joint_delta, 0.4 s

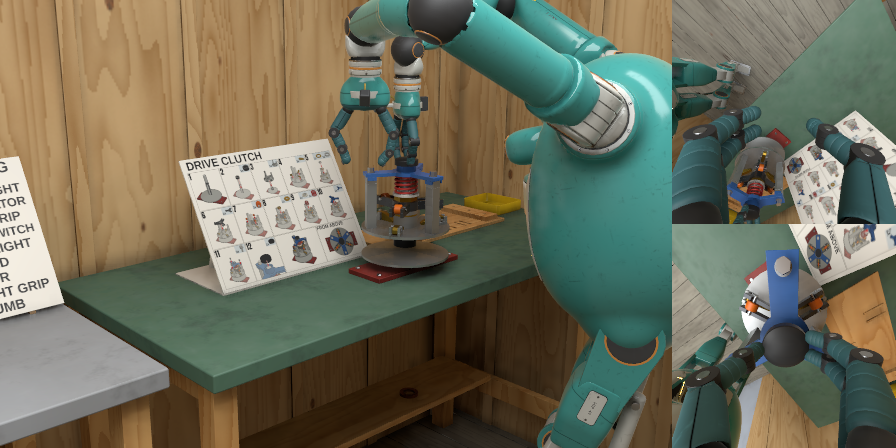R joints 128 49 -111 100 122 -67 116, 440 -90 256, -1 -1 -100, 59 -81 0, 43, tips 0 -30 145, 12 31 146, -12 31 146. L joints 128 78 -105 111 -63 81 71, 408 239 317, 1 0 -100, 95 33 1, 50, tips 0 34 145, 12 -33 147, -12 -33 146. Torso joints 481. Base. Camera -166 1655 604, 39 -88 -26, -91 -41 -1

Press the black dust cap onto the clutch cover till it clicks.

R499499500499499500500509t500495500i500505500m500505500 L498499499499500499499501t500500500i500500500m500500500 B500500500
